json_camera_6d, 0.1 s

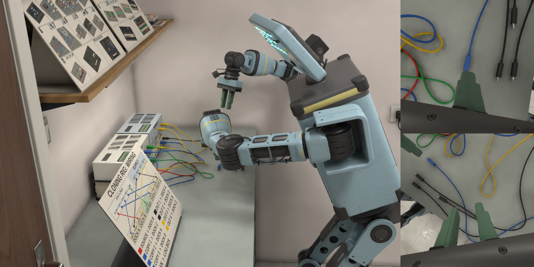R 115 -124 2111, -17 97 18, -67 -25 70, 26. L 73 98 1976, 12 75 65, 97 4 -23, 0. Base. Camera 900, -5 -93 -37
{"right": {"position": [0.115, -0.124, 2.111], "rotation": [-0.725, -0.002, -0.689, -0.667, -0.248, 0.703], "gripper": 0.026}, "left": {"position": [0.073, 0.098, 1.976], "rotation": [0.196, -0.663, 0.722, 0.973, 0.042, -0.226], "gripper": 0.000}, "base": [0.000, 0.000, 0.000]}

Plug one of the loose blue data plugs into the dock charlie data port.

{"right": {"position": [0.115, -0.124, 2.111], "rotation": [-0.725, -0.002, -0.689, -0.667, -0.248, 0.703], "gripper": 0.026}, "left": {"position": [0.074, 0.108, 1.978], "rotation": [0.204, -0.663, 0.720, 0.971, 0.045, -0.234], "gripper": 0.000}, "base": [0.000, 0.000, 0.000]}
